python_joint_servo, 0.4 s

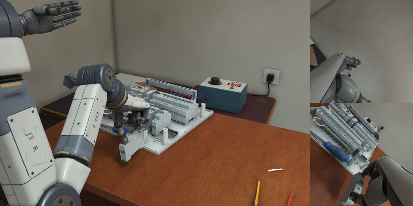R joints -9 19 -3 137 8 -85 16, 373 -198 99, 7 -3 -100, 100 -1 7, 23, tips 15 21 124, 14 74 125, 6 44 64, -10 41 57, -22 41 52. L joints 10 19 -15 137 8 -40 111, 466 56 394, 51 -84 17, -85 -52 -3, 96, tips 15 12 123, 21 -106 124, 4 -106 125, -13 -107 122, -28 -104 102. Torso joints 572. Camera -150 -567 473, 79 45 -41, 49 -87 0
right.servo_j([-0.162, 0.338, -0.055, 2.387, 0.137, -1.485, 0.272])
right.gripper.move(0.023)
right.move_thumb(0.015, 0.021, 0.124)
right.move_index(0.014, 0.074, 0.125)
right.move_middle(0.006, 0.044, 0.064)
right.move_ring(-0.010, 0.041, 0.057)
right.move_little(-0.022, 0.041, 0.052)
left.servo_j([0.171, 0.336, -0.261, 2.392, 0.140, -0.705, 1.931])
left.gripper.move(0.096)
left.move_thumb(0.015, 0.012, 0.123)
left.move_index(0.021, -0.106, 0.124)
left.move_middle(0.004, -0.106, 0.125)
left.move_ring(-0.013, -0.107, 0.122)
left.move_little(-0.028, -0.104, 0.102)
torso.move(0.572)

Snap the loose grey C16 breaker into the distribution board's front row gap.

right.servo_j([-0.127, 0.266, -0.211, 2.491, -0.232, -1.423, 0.347])
right.gripper.move(0.008)
right.move_thumb(0.020, 0.063, 0.106)
right.move_index(0.022, 0.029, 0.105)
right.move_middle(0.006, 0.045, 0.063)
right.move_ring(-0.011, 0.042, 0.057)
right.move_little(-0.022, 0.042, 0.051)
